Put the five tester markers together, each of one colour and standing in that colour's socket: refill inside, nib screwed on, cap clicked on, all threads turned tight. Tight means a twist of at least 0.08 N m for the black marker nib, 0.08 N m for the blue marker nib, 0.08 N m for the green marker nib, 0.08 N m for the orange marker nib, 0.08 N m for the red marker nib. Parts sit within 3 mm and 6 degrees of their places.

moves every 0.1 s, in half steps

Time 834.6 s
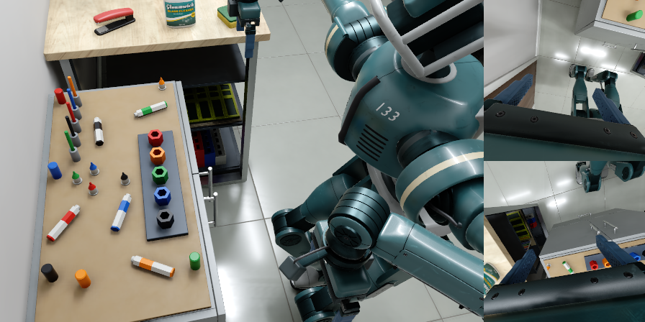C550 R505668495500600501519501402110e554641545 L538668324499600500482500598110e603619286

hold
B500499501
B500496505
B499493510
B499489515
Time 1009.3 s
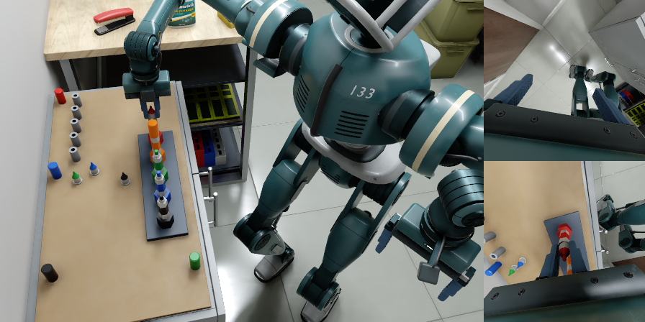C550 R445703458499600500596501528023e468643530 L576668332500600499429500570110e651618339

R500500500500390500500
R500500500500388500500e499506502
R498500499500388500500
R498500499499386502500
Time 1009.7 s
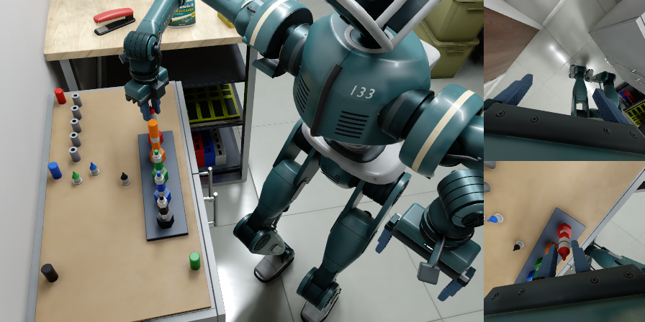C550 R445703457500600500543501590024e468644530 L576668332500600499429500570110e651618339

R502500501500388500500
R502498501502388501500
R500500500500388500500
R500500500500388500500
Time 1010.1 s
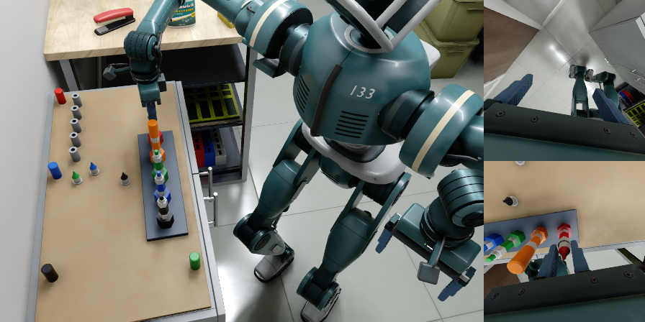C550 R445703458500600500461500592024e468643530 L576668332500600499429500570110e651618339

R500500500499388502500
R500500500499388502500
R498500499502390501500
R500500500502388501500
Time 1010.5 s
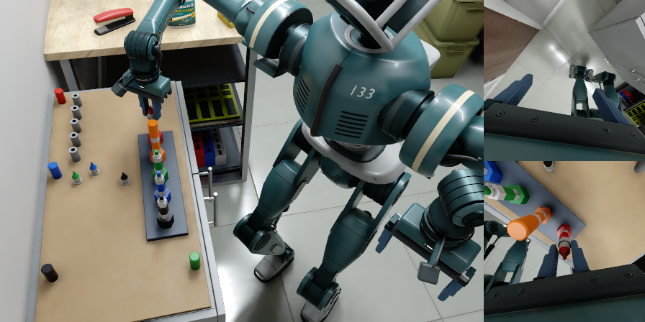C550 R445703458499600500405499532024e468643530 L576668332500600499429500570110e651618339

R500500500500388500500
R500500500500390500500e499506502
R500500500500390500500
R500500500500388500500
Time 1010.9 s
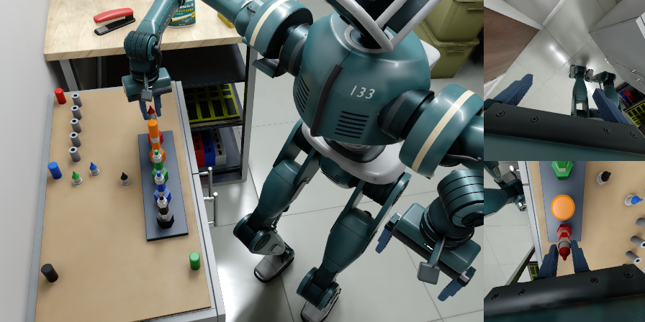C550 R445703457499600499414499449024e468643530 L576668332500600499429500570110e651618339

R500500500500388500500
R500500500500388500500
R500500500502390501500
R500500500501390503500
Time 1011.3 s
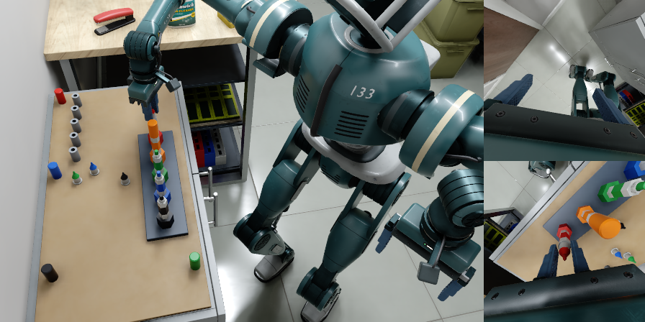C550 R445703458500600500481500402024e468643530 L576668332500600499429500570110e651618339

R500500500500388500500
R500500500500396500500
R500500500500436500500
hold
